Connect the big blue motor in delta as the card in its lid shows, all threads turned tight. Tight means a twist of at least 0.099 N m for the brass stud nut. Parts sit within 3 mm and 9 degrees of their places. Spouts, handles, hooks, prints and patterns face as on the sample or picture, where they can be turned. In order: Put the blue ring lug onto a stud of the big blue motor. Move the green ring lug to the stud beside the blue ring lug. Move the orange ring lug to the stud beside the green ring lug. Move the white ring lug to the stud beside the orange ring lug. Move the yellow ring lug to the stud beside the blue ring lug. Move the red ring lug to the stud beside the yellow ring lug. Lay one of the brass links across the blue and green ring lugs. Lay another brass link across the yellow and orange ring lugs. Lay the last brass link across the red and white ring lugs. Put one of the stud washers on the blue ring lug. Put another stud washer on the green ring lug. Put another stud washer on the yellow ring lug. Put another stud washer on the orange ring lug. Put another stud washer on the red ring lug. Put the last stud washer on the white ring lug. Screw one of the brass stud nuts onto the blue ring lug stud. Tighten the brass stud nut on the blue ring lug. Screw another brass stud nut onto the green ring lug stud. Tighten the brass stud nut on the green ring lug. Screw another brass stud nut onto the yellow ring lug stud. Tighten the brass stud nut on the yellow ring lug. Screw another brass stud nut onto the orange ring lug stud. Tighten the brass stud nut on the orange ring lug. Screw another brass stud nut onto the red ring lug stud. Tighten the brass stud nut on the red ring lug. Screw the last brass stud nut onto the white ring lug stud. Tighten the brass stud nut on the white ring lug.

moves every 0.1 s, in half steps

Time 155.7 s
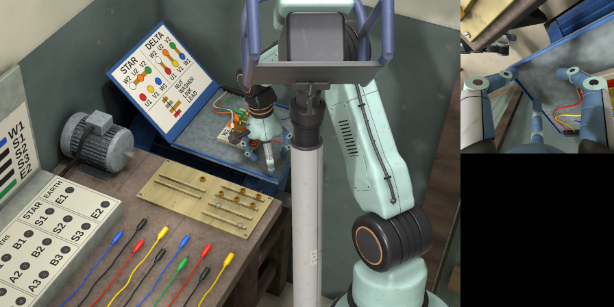C543 R534833603518598492494510599070t500457645i537522645m463521645e557713552

R507502496
R504500496
R501498499
R500490500
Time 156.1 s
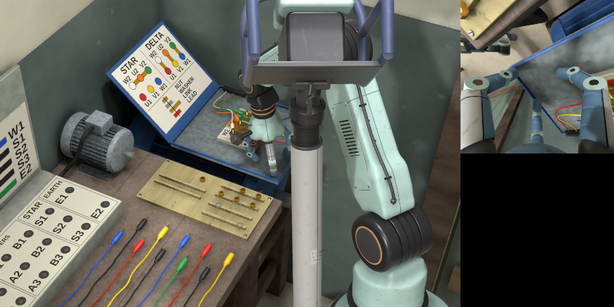C543 R535832602518598491494510599071t500457645i538522646m463521645e558713552

R500484500
R500488500i499499499
hold
hold
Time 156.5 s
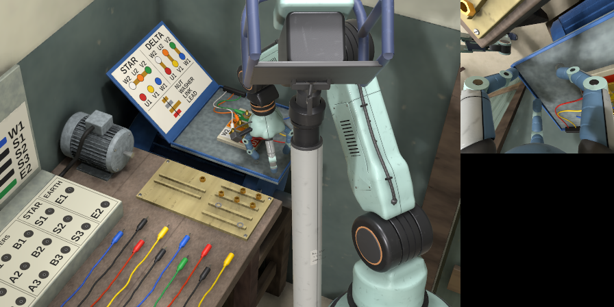C543 R535830602518598491494510599070t500457645i538521645m463521645e558712551

R496492501500498503500t500504496i495497493m505497493
R490486504501494507500t500509492i489494487m510494487
R476490513503492508500t500511488i490494489m510494489
R462496519504490510500t500510491i491495494m509495494
